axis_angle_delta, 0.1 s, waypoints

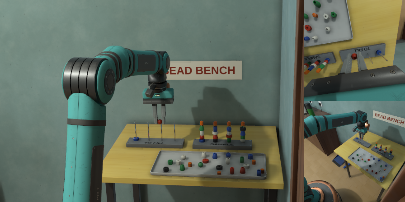R 711 -322 120, -1 0 -100, 26 96 -1, 17. Camera -1025 -99 757, 95 -11 -30, -13 -99 -5

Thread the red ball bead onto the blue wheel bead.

position: 6.8 7.3 0.0; rotation: 0.08 -0.64 -0.77 0.7; gripper: 1.3
